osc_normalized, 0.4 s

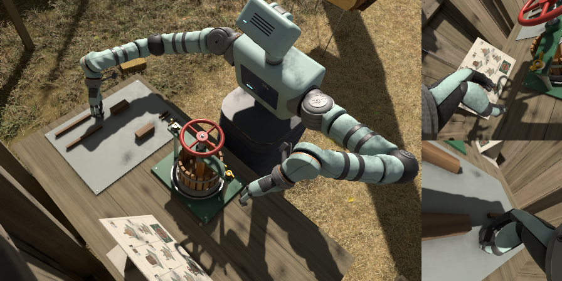R 611 -435 23, 0 0 -100, 73 69 0, 28, tips 13 20 104, 18 60 105, 3 60 104. L 507 294 259, -1 0 -100, -93 37 1, 43, tips 13 -12 105, 17 -67 105, 4 -67 105. Base. Camera 871 415 1042, -43 -36 -83, -73 68 8

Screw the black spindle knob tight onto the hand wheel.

[-0.012, 0.051, 0.097, 0.000, 0.000, 0.000, 0.68, -0.001, 0.006, -0.005, 0.000, 0.000, 0.000, 0.000, 0.000, 0.000, 0.000, 0.000, 0.000, 0.000, 0.000, 0.000, -0.09, 0.000, 0.000, 0.000, 0.000, 0.000, 0.000, 0.000, 0.000, 0.000, 0.000, 0.000, 0.000]
